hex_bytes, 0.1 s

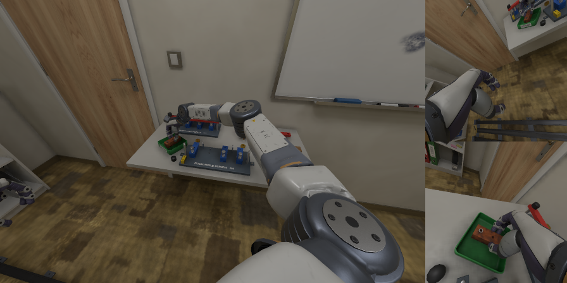R -225 489 670, -12 99 -10, -73 -2 68, 25, tips 15 26 124, 24 66 125, 6 66 125, -10 43 56, -22 42 51. L -507 371 189, 0 100 0, 14 0 -99, 41, tips 15 -19 124, 24 -75 125, 7 -75 126, -10 -40 66, -21 -39 60. Base. Head -41 37. Camera 527, 0 61 79, 100 0 0

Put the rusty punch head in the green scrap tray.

7F380983B800800800E4E800800800800800800800800800800800800800800800800800800800800800926800800800800800800800800800800800800800800800800800800800800
